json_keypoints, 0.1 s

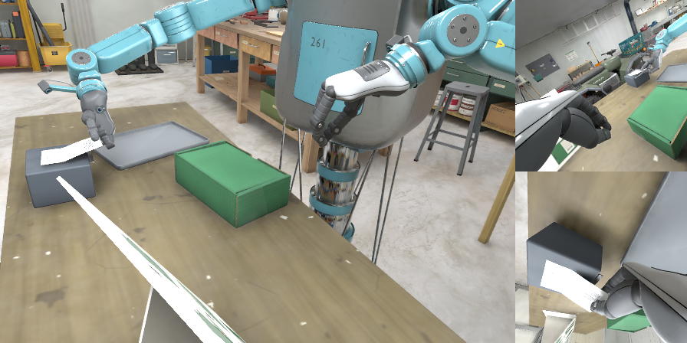R 600 -247 98, 46 89 0, -30 15 -94, 0, tips 15 40 125, 16 53 126, 6 44 73. L 430 183 199, 8 -32 -95, -90 39 -21, 0, tips 15 -41 124, 22 -51 125, 4 -50 125. Base. Camera 898 458 404, -67 -58 -46, -68 73 6
{"right": {"points": [544.1, -353.4, 98.0, 602.7, -248.6, 107.0, 596.7, -245.5, 88.2], "thumb": [15.4, 40.2, 124.6], "index": [16.5, 53.1, 125.5], "middle": [6.2, 43.7, 73.5]}, "left": {"points": [420.2, 220.8, 312.4, 421.0, 186.8, 196.9, 438.9, 178.9, 201.0], "thumb": [14.6, -41.5, 123.5], "index": [22.0, -50.8, 125.2], "middle": [3.7, -49.6, 125.0]}, "base": [0.0, 0.0, 0.000]}

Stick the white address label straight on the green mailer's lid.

{"right": {"points": [543.8, -352.6, 117.9, 602.2, -247.7, 127.0, 596.2, -244.6, 108.2], "thumb": [15.4, 45.2, 122.6], "index": [17.5, 46.1, 123.5], "middle": [6.2, 43.7, 70.5]}, "left": {"points": [420.1, 220.9, 312.4, 420.9, 186.9, 196.9, 438.8, 179.1, 201.1], "thumb": [15.3, -43.9, 122.7], "index": [20.8, -48.1, 124.5], "middle": [3.9, -49.4, 124.8]}, "base": [-0.1, 0.1, 0.000]}
